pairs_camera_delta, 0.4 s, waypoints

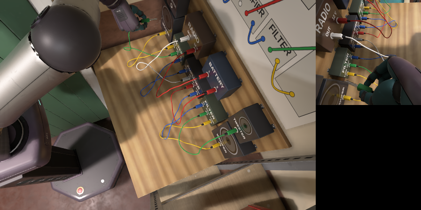R -52 -314 736, 44 -29 85, 25 95 20, 0, tips 17 36 124, 16 59 125, 7 45 63, -10 43 56, -22 42 51. Base. Camera 892, 4 -30 -95

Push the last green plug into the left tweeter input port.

position x=+41 y=-49 z=+19 rotation rx=+3.0 ry=-1.1 rz=-6.7 grip=-1 thumb thumb_x=+2 thumb_y=+19 thumb_z=-7 index index_x=+4 index_y=-19 index_z=-8 middle middle_x=+0 middle_y=+0 middle_z=+0 ring ring_x=+0 ring_y=-1 ring_z=+0 little little_x=+1 little_y=-1 little_z=+1 | base forward=+0 left=+0 turn_left=+0.0
